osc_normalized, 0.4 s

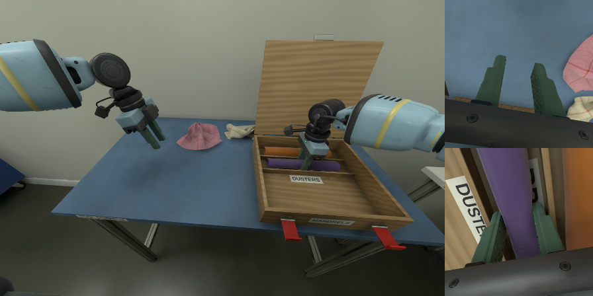R 609 -261 31, -5 -1 -100, 100 1 -5, 31. L 552 240 152, 0 -26 -97, 100 0 0, 30. Base. Head 5 42. Camera 208 7 450, 74 6 -67, 9 -100 0

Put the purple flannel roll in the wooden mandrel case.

[-0.002, -0.001, -0.022, 0.000, 0.000, 0.000, 1.00, 0.000, 0.000, 0.000, 0.000, 0.000, 0.000, 0.45, 0.000, 0.000, 0.000, 0.000, 0.000]
